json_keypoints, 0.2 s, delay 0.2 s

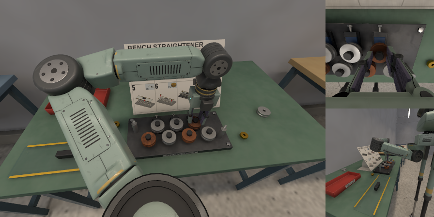R 535 -178 74, 0 0 -100, -1 -100 0, 34. Base. Head -7 49. Camera 233 -9 496, 66 -8 -75, -12 -99 0
{"arm": {"points": [534.3, -177.6, 194.4, 535.0, -150.9, 74.4, 534.6, -204.7, 74.4]}, "base": [0.0, 0.0, 0.000], "head": [-0.120, 0.848]}

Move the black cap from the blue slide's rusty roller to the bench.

{"arm": {"points": [534.3, -177.5, 193.4, 535.0, -155.9, 73.3, 534.6, -199.7, 73.4]}, "base": [-0.1, -0.1, 0.000]}
